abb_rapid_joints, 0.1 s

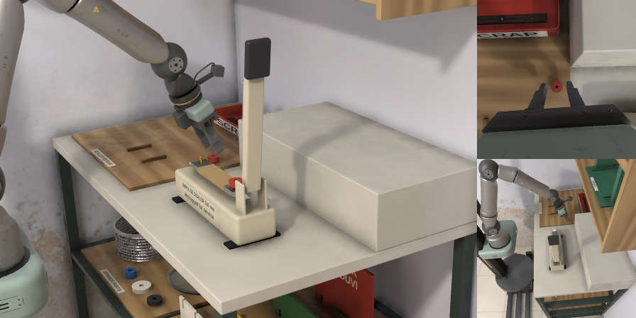R joints -24 16 -17 115 8 26 -3, 559 72 52, 40 4 -91, 8 -100 0, 40. Torso joints 392. Base. Camera -122 -1436 645, 41 84 -36, 89 -46 -4
MoveAbsJ [-23.6,15.5,-17.4,115.2,7.9,26.1,-3.2], vmax, fine, tool0;
g_MoveTo 39.6;
Set_torso [391.7];
Set_base [0.0,0.0,0.0];

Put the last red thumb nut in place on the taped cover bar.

MoveAbsJ [-23.5,15.9,-17.2,115.5,8.1,25.5,-3.5], vmax, fine, tool0;
